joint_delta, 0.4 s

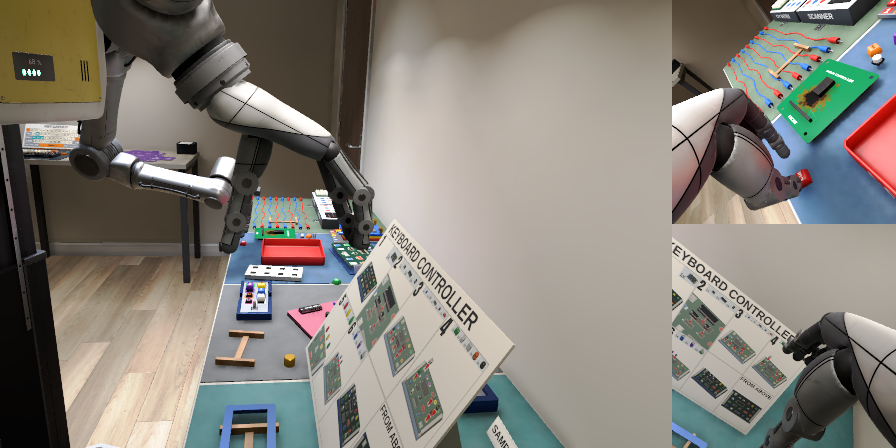R joints 78 77 -87 103 -103 35 -152, 625 -260 342, 4 2 -100, 91 41 5, 104, tips 9 -10 133, 25 112 135, 7 113 135, -11 113 131. L joints -32 21 6 112 -16 -84 96, 199 589 46, -1 5 -100, 14 -99 -5, 12, tips 15 -31 134, 16 -71 135, 7 -47 80, -11 -44 71. Torso joints 906. Base. Camera 753 -665 480, -20 94 -28, 97 22 6

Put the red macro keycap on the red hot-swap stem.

L504492495475490519509501t500500500i499500500m500500500r500500500
